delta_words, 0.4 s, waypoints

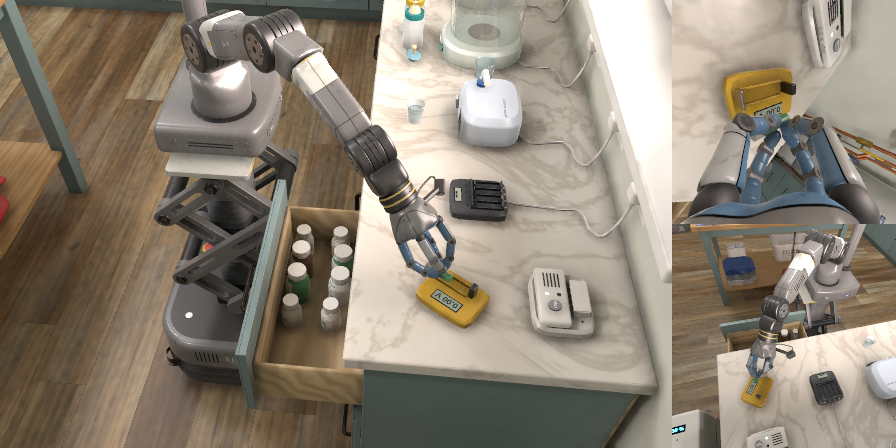R 168 857 691, 52 72 -46, -8 -49 -87, 7, tips 0 -13 123, 4 0 118, 0 7 119, -14 0 123. Camera 1131, -1 74 68, 100 1 0

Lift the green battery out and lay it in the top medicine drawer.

R left 63 down 14 near 24 close 7t500515492i490500493m500487492r522500486
